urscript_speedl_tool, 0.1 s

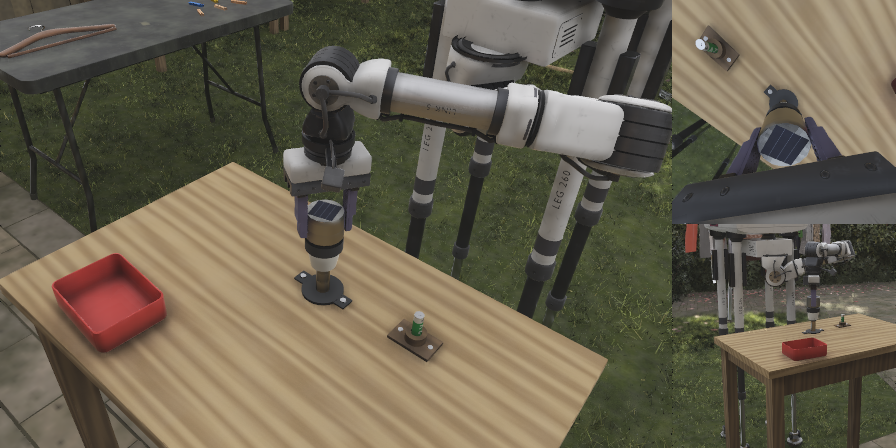R 3 503 657, -1 100 0, -95 -1 -30, 57. Base. Camera 637, 2 61 79, 100 -4 0

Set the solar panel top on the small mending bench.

speedl(in_tool([0.000, 0.000, -0.010, 0.00, 0.00, -0.56]), a=5)
rq_move(146)
set_base([0.000, 0.000, 0.00])
